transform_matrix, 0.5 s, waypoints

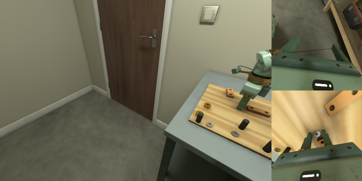R 509 -579 872, 0 0 -100, 39 -92 0, 34. L -113 357 383, -86 -8 -51, -27 91 31, 110. Base. Head -14 34. Camera 224 -22 1234, 80 -20 -56, -25 -97 0
right matrix: 0.920 0.393 0.000 0.509 0.393 -0.920 0.000 -0.579 0.000 0.000 -1.000 0.872; gripper: 0.034
left matrix: -0.440 -0.268 -0.857 -0.113 -0.402 0.912 -0.080 0.357 0.803 0.309 -0.509 0.383; gripper: 0.110
base: 0.000 0.000 0.000
head: -0.248 0.599

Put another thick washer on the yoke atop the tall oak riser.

right matrix: 0.920 0.393 0.000 0.510 0.393 -0.920 -0.001 -0.579 -0.001 0.001 -1.000 0.881; gripper: 0.000
left matrix: -0.440 -0.268 -0.857 -0.113 -0.401 0.912 -0.080 0.357 0.804 0.309 -0.509 0.383
base: 0.000 0.000 0.001
